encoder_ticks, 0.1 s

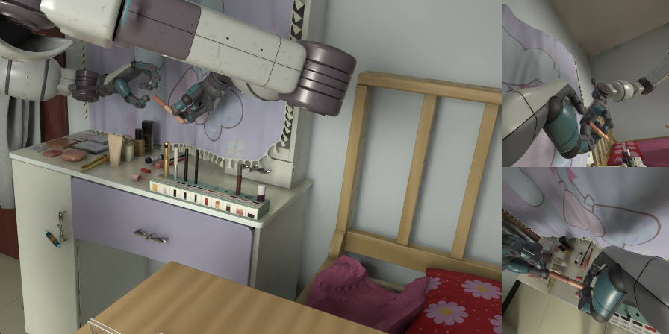R joints 90 46 -80 102 93 -53 59, 654 -9 200, -52 59 -62, 84 23 -49, 0, tips 25 44 133, 28 69 135, 9 56 79. L joints 68 53 -66 95 2 45 79, 661 76 251, 1 -91 -41, -31 39 -87, 14, tips 24 -34 133, 26 -82 135, 9 -54 93. Torso joints 487. Base. Camera -440 -879 551, 82 46 -33, 51 -86 8
3071,2566,1132,3212,3108,1443,2719,0,25,44,133,28,69,135,9,56,79,2817,2652,1292,3134,2067,2557,2943,14,24,-34,133,26,-82,135,9,-54,93,487,0,0,2048

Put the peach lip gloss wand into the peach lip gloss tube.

3071,2566,1133,3212,3108,1444,2719,0,26,52,130,29,61,130,9,55,79,2816,2651,1291,3135,2066,2555,2943,14,24,-35,133,26,-81,134,9,-55,93,487,0,0,2048
